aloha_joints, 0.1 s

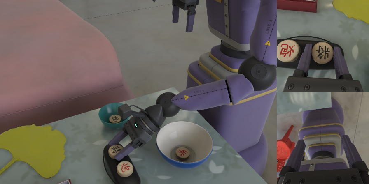R joints 82 18 -70 144 87 -115 122, 226 -27 272, 0 0 -100, 0 -100 0, 68. L joints 41 29 -51 69 -13 -29 -114, 528 171 55, 82 -2 -57, -3 -100 0, 39. Torso joints 124. Camera 666 629 599, -32 -73 -60, -91 42 -2
[0.713, 0.499, -0.883, 1.211, -0.220, -0.510, -1.996, 0.57, 1.439, 0.309, -1.215, 2.511, 1.521, -2.008, 2.122, 1.00, 0.124]

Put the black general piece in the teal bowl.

[0.721, 0.515, -0.896, 1.240, -0.191, -0.531, -2.010, 0.42, 1.439, 0.309, -1.215, 2.511, 1.521, -2.008, 2.122, 1.00, 0.124]
